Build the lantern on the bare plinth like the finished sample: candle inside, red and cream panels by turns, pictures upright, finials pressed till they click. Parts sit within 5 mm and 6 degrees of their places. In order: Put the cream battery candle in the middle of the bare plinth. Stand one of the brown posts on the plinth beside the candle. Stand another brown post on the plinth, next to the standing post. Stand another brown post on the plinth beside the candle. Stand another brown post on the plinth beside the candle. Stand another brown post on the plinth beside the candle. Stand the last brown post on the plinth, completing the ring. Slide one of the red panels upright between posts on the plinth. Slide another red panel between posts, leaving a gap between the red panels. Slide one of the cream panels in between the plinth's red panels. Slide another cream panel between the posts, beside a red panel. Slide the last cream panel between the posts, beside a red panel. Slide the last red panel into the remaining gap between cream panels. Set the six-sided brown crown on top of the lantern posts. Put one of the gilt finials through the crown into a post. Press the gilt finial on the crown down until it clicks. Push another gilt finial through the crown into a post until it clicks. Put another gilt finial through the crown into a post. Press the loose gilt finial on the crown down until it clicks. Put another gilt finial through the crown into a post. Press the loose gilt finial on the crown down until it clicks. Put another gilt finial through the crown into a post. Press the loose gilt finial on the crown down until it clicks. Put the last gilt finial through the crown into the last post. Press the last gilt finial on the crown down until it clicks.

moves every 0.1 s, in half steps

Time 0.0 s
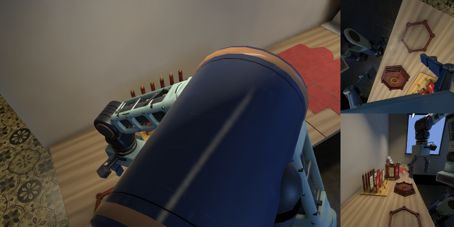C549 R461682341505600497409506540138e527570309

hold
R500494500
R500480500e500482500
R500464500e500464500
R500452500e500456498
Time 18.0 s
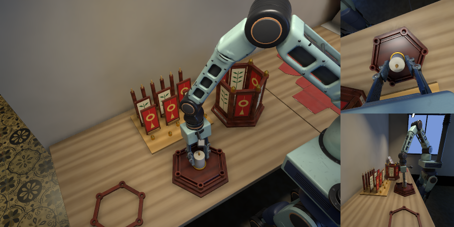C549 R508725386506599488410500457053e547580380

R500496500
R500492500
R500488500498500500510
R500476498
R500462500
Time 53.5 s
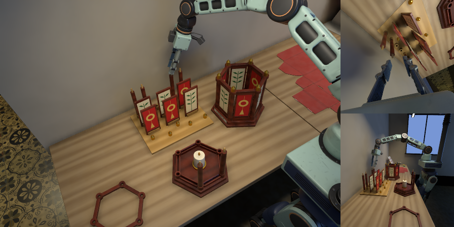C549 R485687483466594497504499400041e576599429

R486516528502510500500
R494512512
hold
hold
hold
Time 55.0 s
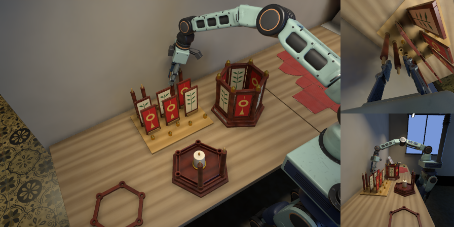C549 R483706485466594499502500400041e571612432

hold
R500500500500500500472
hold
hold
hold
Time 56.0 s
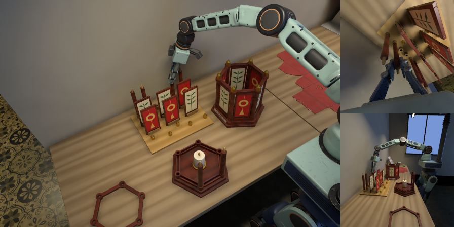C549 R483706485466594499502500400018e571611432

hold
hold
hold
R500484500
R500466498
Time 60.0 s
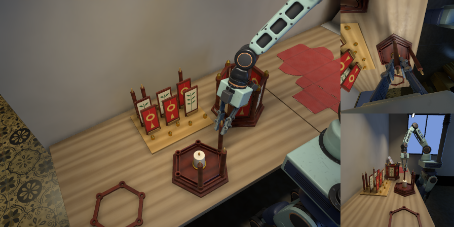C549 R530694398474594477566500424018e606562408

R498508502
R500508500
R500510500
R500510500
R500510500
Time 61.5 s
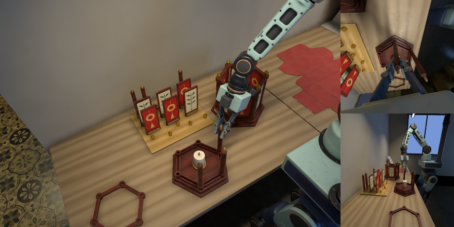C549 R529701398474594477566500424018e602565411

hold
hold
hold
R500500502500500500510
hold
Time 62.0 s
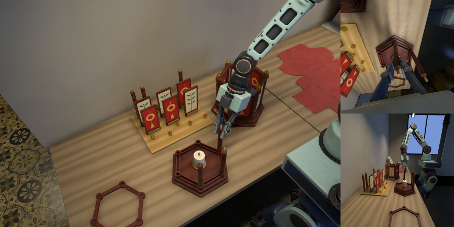C549 R529701398474594477566500424022e602565412

hold
hold
hold
hold
hold
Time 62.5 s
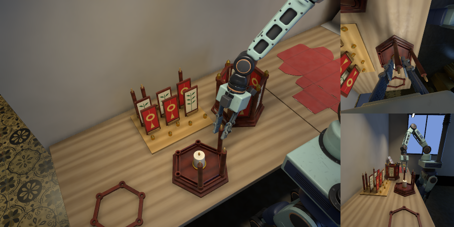C549 R529701398474594477566500424028e602565412

R500498500
R500496500
R500494500
R500488500500500500513
R502478498
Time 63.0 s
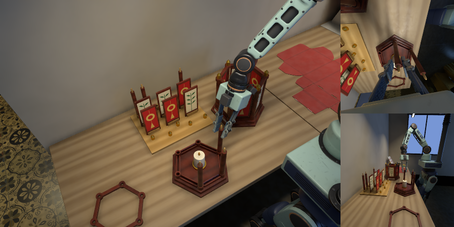C549 R529699398474594477566500424029e603565411

R502464498
R500444500
R500428500
R500424498
R500426498
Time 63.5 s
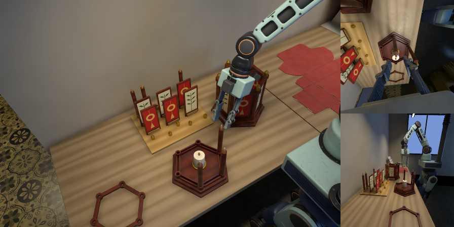C549 R530681398474594478565500424041e611557401

R500444500
R500462500
R498482500
hold
hold
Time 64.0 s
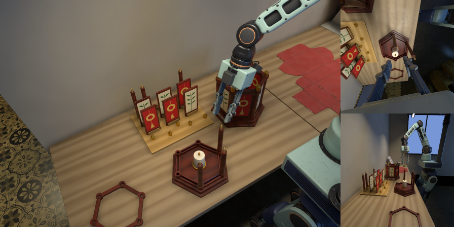C549 R530674398474594477565500424041e615554395

R500500500
hold
B501501500
B502503500
B504504500
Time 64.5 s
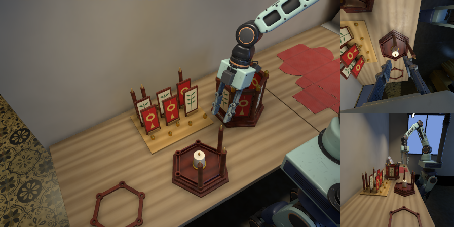C549 R529674398473594477565500424041e614554395

B505505500
B506506500
B506507500
B506507500
B506507500
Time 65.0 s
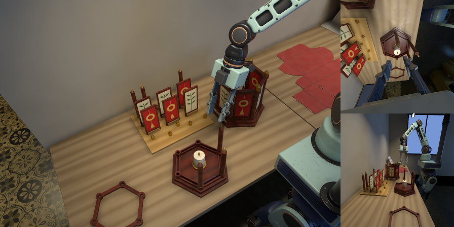C549 R525674399474594477565500424041e610554396

B505505500
B503504500
hold
hold
hold
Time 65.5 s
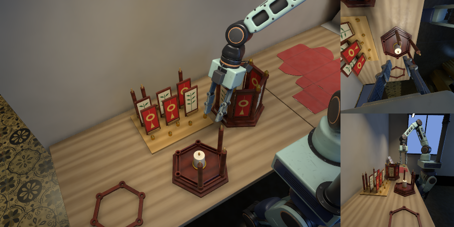C549 R522674399474594477565500424041e608554397

hold
hold
hold
hold
hold
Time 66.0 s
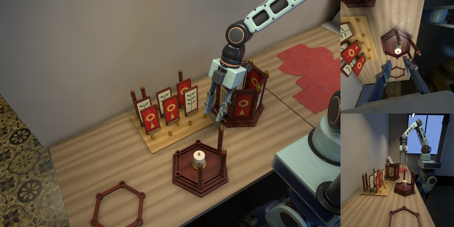C549 R522674399474594477565500424041e608554397

hold
hold
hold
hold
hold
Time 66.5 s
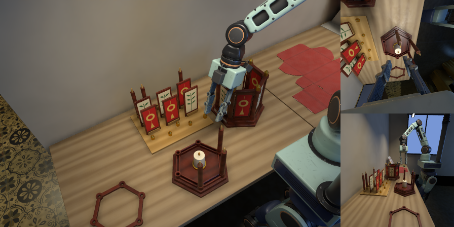C549 R522674399474594477565500424041e608554397

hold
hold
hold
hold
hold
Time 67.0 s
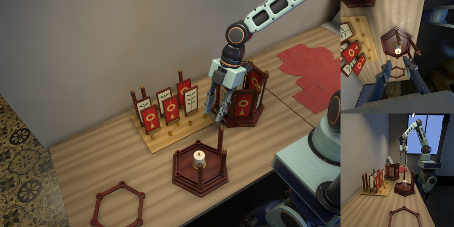C549 R522674399474594477565500424041e608554397

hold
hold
R496488502
R490478508500502500500
R476486522500506502500
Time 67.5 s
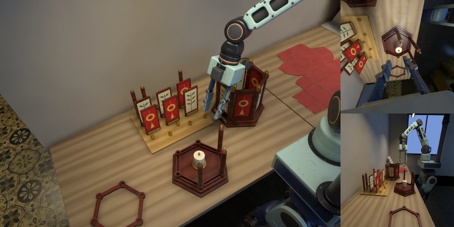C549 R521671400473594477565500424041e608553395

R460500538498508502500
R440510556496512504500
R428514566496514504500
R426514570498516504500
R422514572500518506500
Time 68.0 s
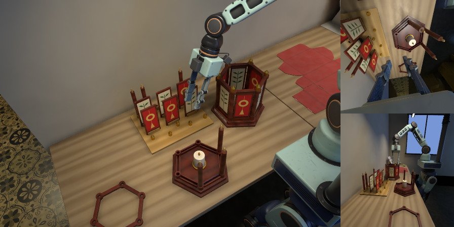C549 R503674417468592478555499416041e599562409

R422514572500516506500
R422512570498516506500
R422512572498518506500
R422514572500518508500
R422514572500516508500
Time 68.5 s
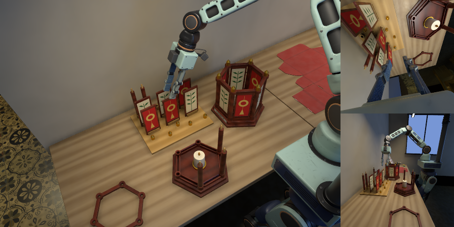C549 R482679436461590481542499409041e585575421

R422514572500516506500
R422514574500518506500
R422512572500518508500
R422512572500518508500
R422514572500518506500
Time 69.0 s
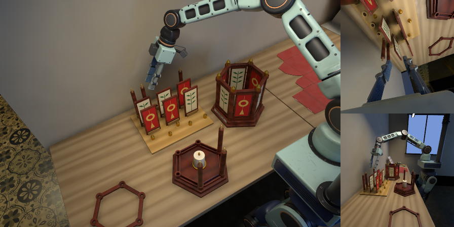C549 R463682454455588485529499404041e569592427

R428514566502516506500
R438512558502512506500
R458514540502510506500
R480518520
R492510508
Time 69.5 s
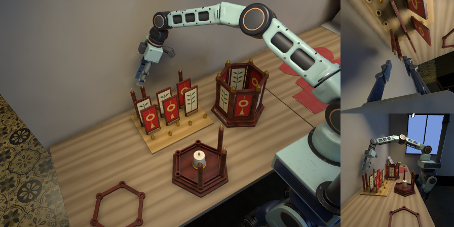C549 R450688467451587490519500402041e556608427

hold
hold
hold
hold
hold
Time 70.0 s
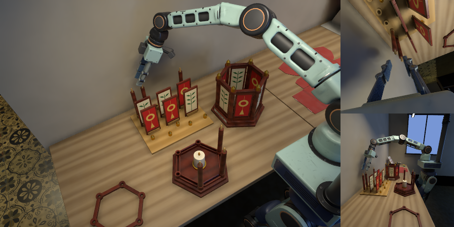C549 R449688467451587491519500402041e556608427

R504512502
R506528502
R504544502
R502554500
R500560498
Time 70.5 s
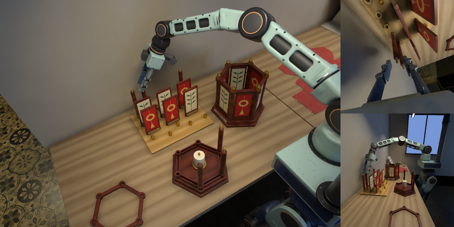C549 R451698467451587491519500402041e556611428

R500552500
R500538500
R500526500
R500514500
hold
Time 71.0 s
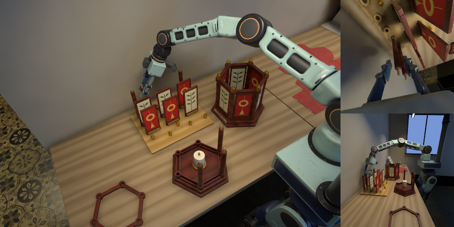C549 R450706467451587491519500402041e556617429

hold
R500500500500500500472
hold
hold
hold
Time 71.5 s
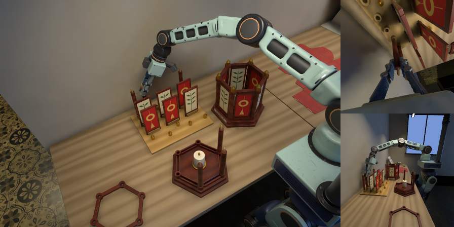C549 R451706467451587491519500402018e556617429

hold
hold
hold
R500498500500500500490
hold
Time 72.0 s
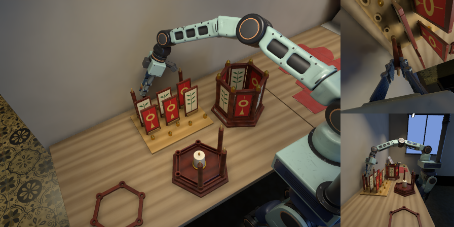C549 R450706467451587491519500402018e555617429

hold
hold
hold
hold
R500484500
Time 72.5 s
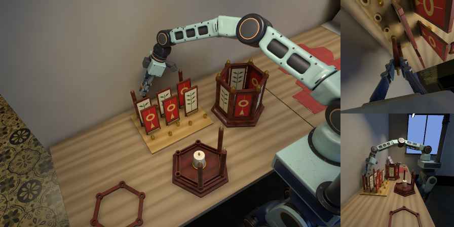C549 R450706467451587491519500402018e556617429

R500466500
R502450498
R502440494
R504422490500498500500
R506406482
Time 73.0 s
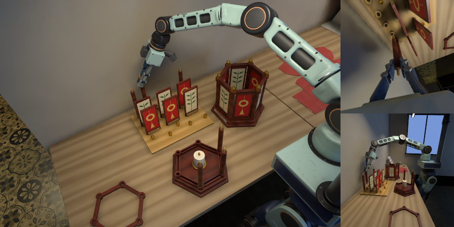C549 R451691466451587491519500402018e558607428

R508398478498496500500
R510398478498496500500
R510402476500496500500
R512402468500494500500
R518416452500492498500e526450484
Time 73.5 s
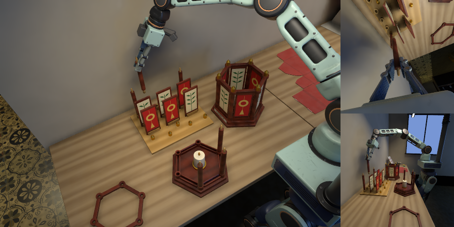C549 R454661458451586489524501403018e563591423

R524438440498490498500e534448484
R528466422498486500500e542442480
R534490408500484500500e544446478
R536510402500484500500
R536520404498484498500
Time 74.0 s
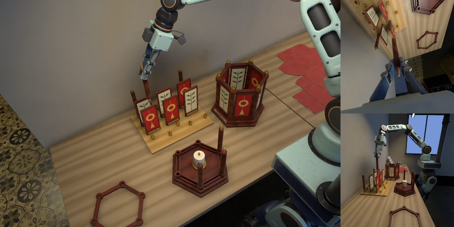C549 R462656435453586483536501407018e575576417

R536530406498484498500
R534538408498484498500
R534544410498484498500
R534548412498484500500
R532548416500486500500
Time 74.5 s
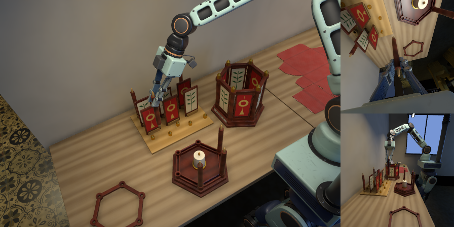C549 R472667410456586475549500413018e581569413

R532548414500486498500
R532550412500486498500
R532552414500486500500
R534550414498484500500
R534548414498484498500
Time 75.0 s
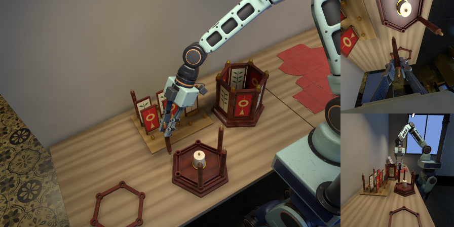C549 R480681386460586469560500420018e580568411

R528546422500488498500
R524544434500490500500
R516538460
R508532484
R502516498500498500500
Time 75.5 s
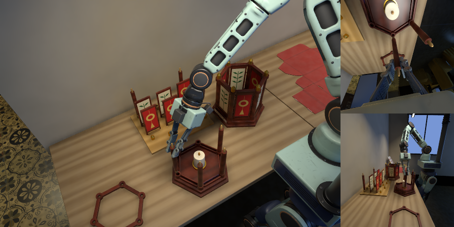C549 R485691374462586467565500424018e575570411

R500504500
R500500500
hold
hold
R502504502
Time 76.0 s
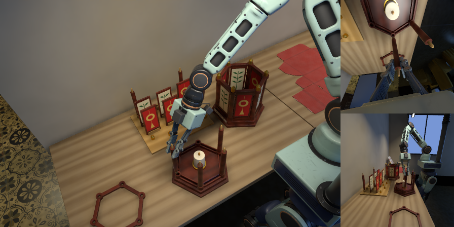C549 R485692374462586467566500425018e574571411

R502508502
R504510502
R504508502
R502508502
R502510500
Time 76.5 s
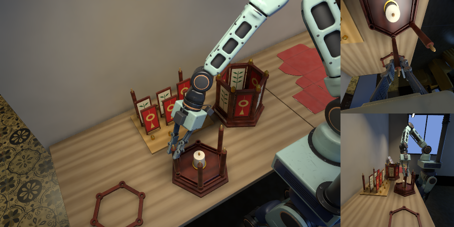C549 R486694374462586467566500425018e574572412

R500510500
R500508500
R500510500
R500510500
R500510500
